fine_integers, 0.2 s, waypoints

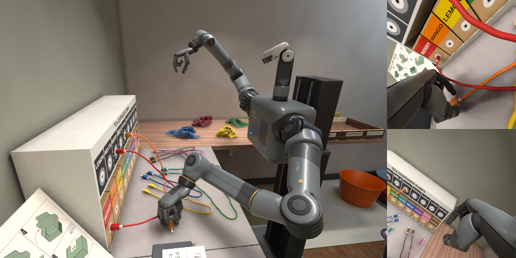R 463 -349 501, 14 7 -99, 99 2 14, 12, tips 17 26 124, 25 66 125, 6 44 75, -13 40 67. L 541 283 24, -2 26 -97, -94 -35 -7, 13, tips 16 -26 124, 25 -66 125, 6 -44 75, -13 -40 66. Base. Camera 537 851 567, -12 -94 -33, -99 13 1
46310,-34939,50096,21503,22053,2293,1241,1707,2628,12351,2527,6648,12522,560,4391,7478,-1310,4024,6689,54052,28252,2366,-24128,16654,2457,1262,1635,-2600,12367,2527,-6636,12488,560,-4389,7451,-1309,-4005,6645,0,0,0

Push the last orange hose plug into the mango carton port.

46298,-34966,50087,21503,22054,2300,1240,1720,2635,12353,2581,6713,12451,560,4319,7480,-1311,4022,6721,53986,28401,1710,-24147,16677,2458,1214,1621,-2571,12320,2471,-6645,12485,560,-4365,7410,-1324,-4010,6614,1,0,-1
